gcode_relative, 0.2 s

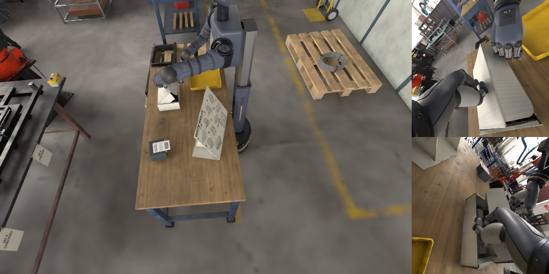R 381 -34 107, 26 1 -97, 37 92 11, 0, tips 35 65 102, 21 42 64, 5 40 64, -10 38 59, -22 38 55. L 495 66 151, 0 0 -100, -21 98 0, 0, tips 34 -64 103, 20 -42 64, 5 -40 64, -10 -37 59, -22 -38 54. Base. Camera 185 1219 1280, 2 -53 -85, -100 6 -6

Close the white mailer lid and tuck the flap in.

T1 G91 G1 X5.0 Y6.1 Z-16.5
T2 G91 G1 X-1.3 Y-0.3 Z-1.8
